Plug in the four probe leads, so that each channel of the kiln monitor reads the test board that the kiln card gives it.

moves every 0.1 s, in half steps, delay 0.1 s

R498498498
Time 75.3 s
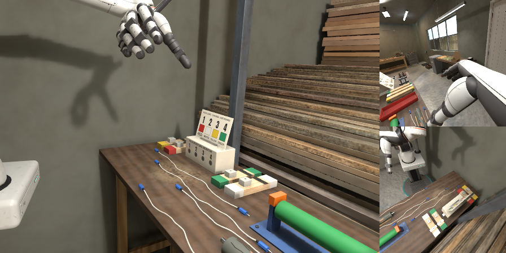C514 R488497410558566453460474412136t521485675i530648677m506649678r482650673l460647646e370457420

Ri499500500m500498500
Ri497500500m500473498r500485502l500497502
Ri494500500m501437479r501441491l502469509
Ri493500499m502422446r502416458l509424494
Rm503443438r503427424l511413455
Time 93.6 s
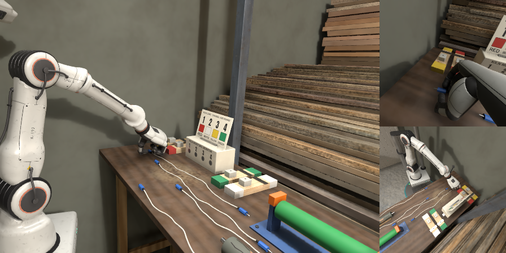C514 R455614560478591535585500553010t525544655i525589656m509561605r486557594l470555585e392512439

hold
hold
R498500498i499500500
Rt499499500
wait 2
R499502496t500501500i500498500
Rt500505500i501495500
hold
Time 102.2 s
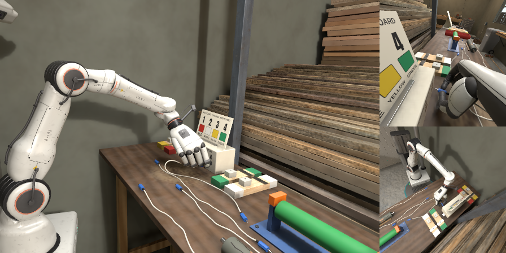C514 R517605505539591515539499408000t524551655i526578658m509564588r486561579l469559572e408518452

hold
R498496498499498504500t501509496i502491495m500499502r500499501l501500501
R500494498497494508500t501511495i502489494m500500501r500500501
R502492498497492508500l501500500
R502494500497490510500m500501499r500501499
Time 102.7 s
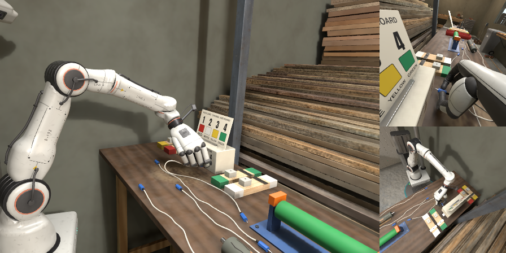C514 R517605505536592515542499409000t523551655i526578658m510563590r486561580l469559573e408518452

R502494500497490510500
R502492500497492508500
R504492501497494506500
R504496501
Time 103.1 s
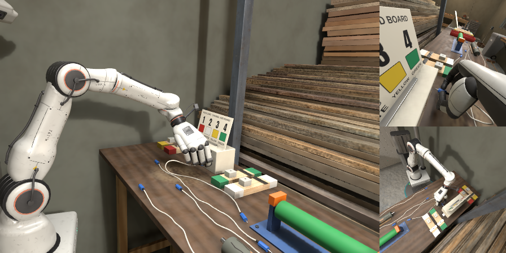C514 R518604505529595515548499412000t523551655i526578658m509564589r486561580l469559572e409519452

R506500501
R506498503
R506498503
R504498501
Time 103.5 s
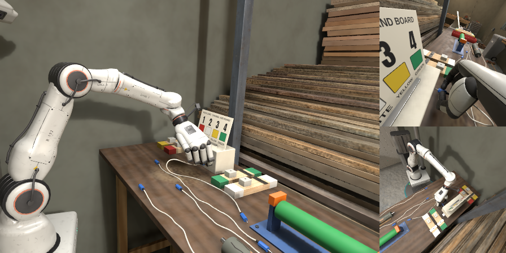C514 R519604506528595514548499412000t523551655i526578658m509564589r486561580l469559572e410519453

R504498501
hold
Rt503513495i503488493
Rt503515494i503486492
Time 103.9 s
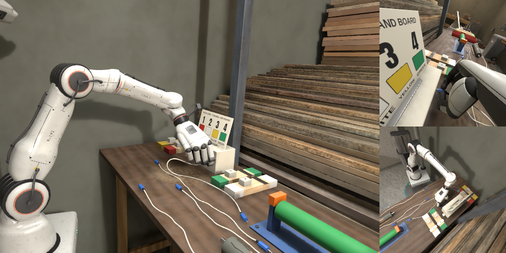C514 R520604507528595514548499412000t523551655i526578658m509564589r486561580l469559572e411520454

Rt503517492i503483490
Rt503519490i503481488
Rt503519490i501480487
Rt504521489i498478485
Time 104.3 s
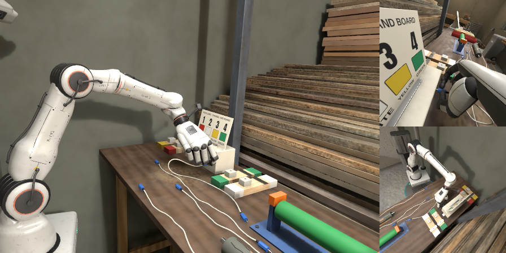C514 R520604506528595514548499412000t522553655i530579659m509564589r486561580l469559572e411520454

Rt506522488i503477485
R500498498i503476484
R502498500t506521488i504479486m500500499r499500499
R504498501t505519490i504481488l500500499
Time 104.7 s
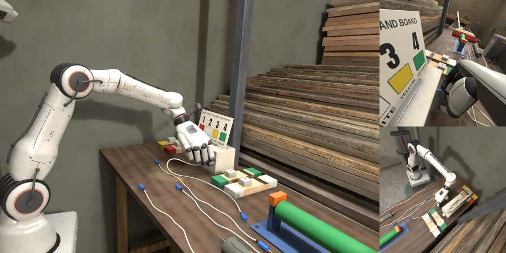C514 R520604507528595514548499412000t523552656i526578658m509564589r486561580l469559572e411520454

R506496501t505521488i504479486
R504496501t505523487i505477485
R504496501t505525485i505475483m500500501l501500500
R506498503t506525486
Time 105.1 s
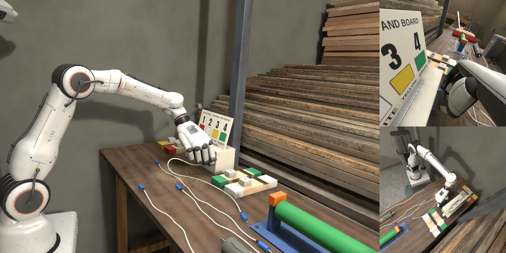C514 R521604507528595514548499412000t523552656i526578658m510564588r485561579l468559572e412520454

R508496503
R508496503
R508496503
R510496503
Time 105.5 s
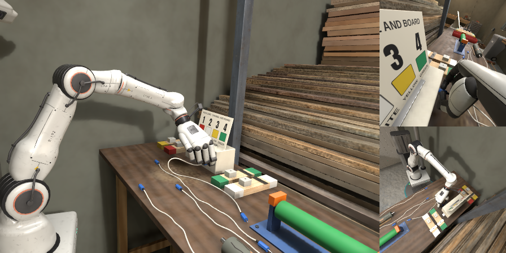C514 R521604508528595514548499412000t522552655i526579658m510564589r485561579l469559572e412521455

R511496506
R511496506
R509496505
R510496503
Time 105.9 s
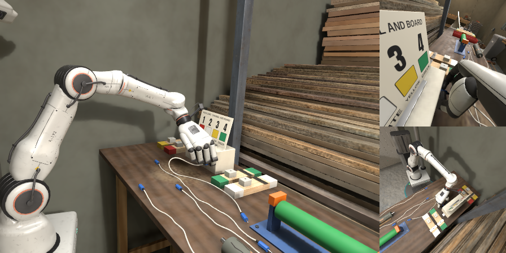C514 R522604508528595514548499412000t522552655i526579658m510564589r485561579l469559572e413521456

hold
Rt506524486
hold
R506496503
R500496498
R495496495t504516492i503483490
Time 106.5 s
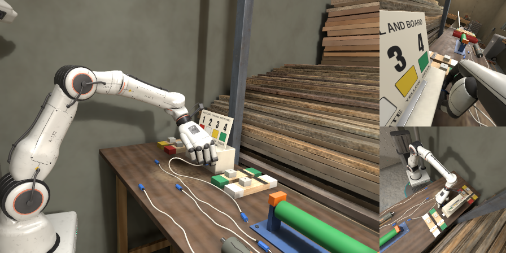C514 R522604508528595514548499412000t521553655i526579659m510564589r485561579l469559572e413521456

R495496495t501504498i501496498l500500501
Rt499499500i500501500l500500501
Rt499498500i500502500l501500500
R496498497t499498500i499503500l501500500
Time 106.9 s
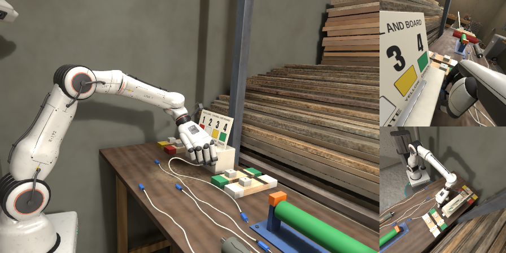C514 R522604508528595514548499412000t522551656i526579659m510564589r485561579l468559572e412521455

Rt500497500i500503500
Rt500494499i499508499m500499504r500499502l500499502
Rt502495499m500499508r501495505l501497507
Rt502498499i499504498m499499508r500499507l501498505
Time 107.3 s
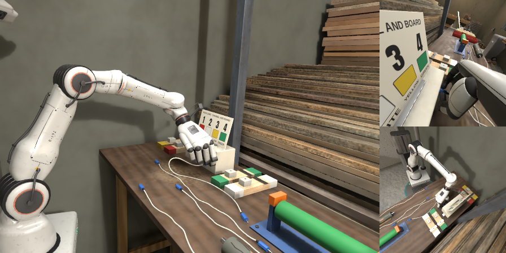C514 R522604508528595514548499412004t522548655i525583658m510564590r485561579l468559572e412521455

Rm499500509r500499505l502498508
R499494496t501499500i500501499m500500503r500500509l501499506
R493488495m500500503l501499506
R487480492t501497500i500503500m500500503r500499506l500500503
